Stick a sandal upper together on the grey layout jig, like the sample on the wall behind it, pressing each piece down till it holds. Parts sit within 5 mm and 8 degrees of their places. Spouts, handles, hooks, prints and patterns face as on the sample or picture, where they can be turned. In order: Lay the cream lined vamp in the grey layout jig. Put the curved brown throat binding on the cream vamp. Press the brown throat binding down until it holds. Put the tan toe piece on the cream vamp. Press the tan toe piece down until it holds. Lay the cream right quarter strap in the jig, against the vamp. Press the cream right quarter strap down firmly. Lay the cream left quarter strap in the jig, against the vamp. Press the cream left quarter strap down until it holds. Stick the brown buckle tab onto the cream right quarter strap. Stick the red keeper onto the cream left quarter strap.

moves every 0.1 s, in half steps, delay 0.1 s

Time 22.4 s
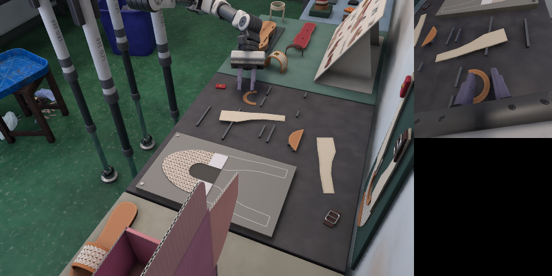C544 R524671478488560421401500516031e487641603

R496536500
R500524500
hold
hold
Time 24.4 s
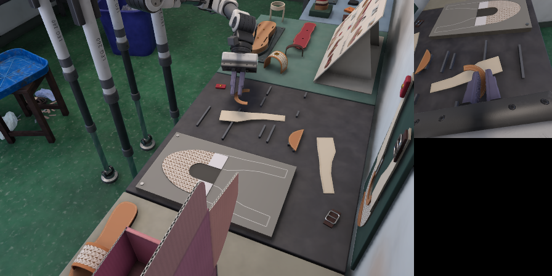C544 R512661458482561423403500523011e505637591

R443500400498512500500e571510411
R443500400498510500500e565514402
R443500402500510500500e559514398
R443500402500510500500
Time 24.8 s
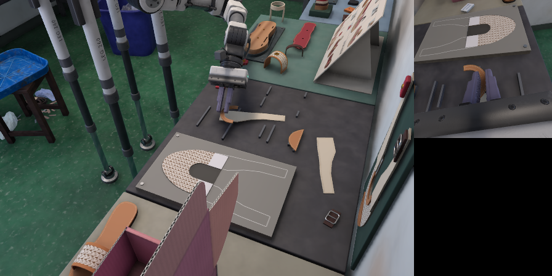C544 R500661438476561424405501531011e519638572

R443500402500510500500
R443500402500510500500
R443502402500510500500
R445508404498510500500
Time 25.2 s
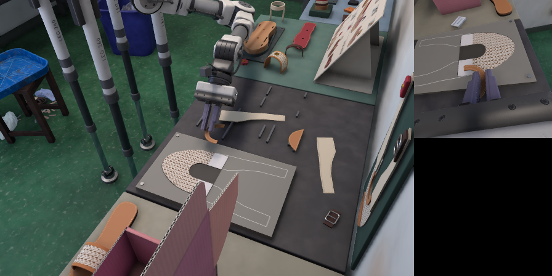C544 R489661418470561427407500538011e528639548

R448514410498510500500
R454522420500510500500
R466528441500508500500
R479528462498506500500
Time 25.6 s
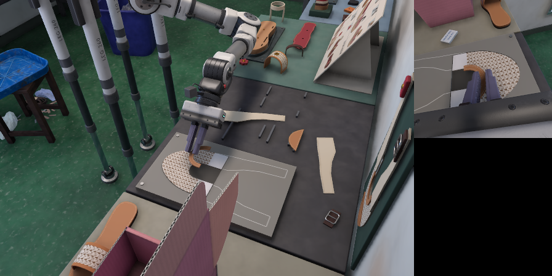C544 R479665402465561429410500544011e528641529

R491520483
R496508494
hold
hold
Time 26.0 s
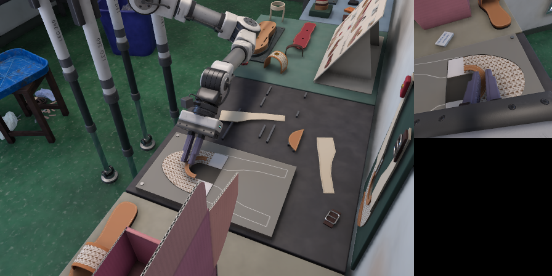C544 R478667400464560429411501545011e528642527

hold
R500508500
R498518500502498500500
R500520500
R500514500500500500511
